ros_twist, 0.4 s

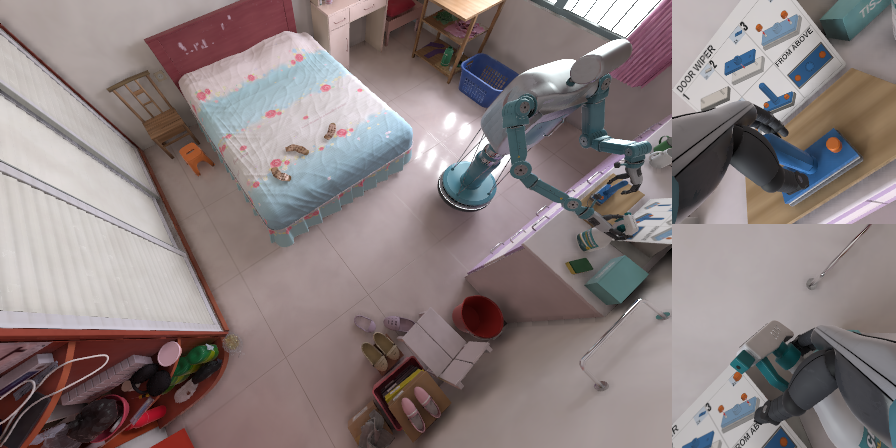R 771 -44 1004, 48 88 0, 88 -48 2, 83, tips 15 -3 124, 21 97 126, 4 94 125. L 579 214 909, 0 0 -100, -96 -29 0, 62, tips 15 -8 124, 21 -85 126, 4 -85 126. Base. Camera 758 -1418 2123, -39 10 -91, 34 94 -4

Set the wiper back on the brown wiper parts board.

right_twist: {linear: {x: -0.014, y: -0.025, z: 0.001}, angular: {x: 0.00, y: 0.00, z: 0.00}}
right_gripper: {position: 0.084}
right_thumb: {thumb_x: -0.001, thumb_y: 0.002, thumb_z: 0.000}
right_index: {index_x: 0.000, index_y: 0.000, index_z: 0.000}
right_middle: {middle_x: 0.000, middle_y: 0.000, middle_z: 0.000}
left_twist: {linear: {x: -0.019, y: 0.011, z: 0.190}, angular: {x: -0.06, y: -0.02, z: -0.04}}
left_gripper: {position: 0.065}
left_thumb: {thumb_x: 0.000, thumb_y: -0.002, thumb_z: 0.000}
left_index: {index_x: 0.000, index_y: 0.000, index_z: 0.000}
left_middle: {middle_x: 0.000, middle_y: 0.000, middle_z: 0.000}
cmd_vel: {linear: {x: 0.000, y: 0.000}, angular: {z: 0.000}}
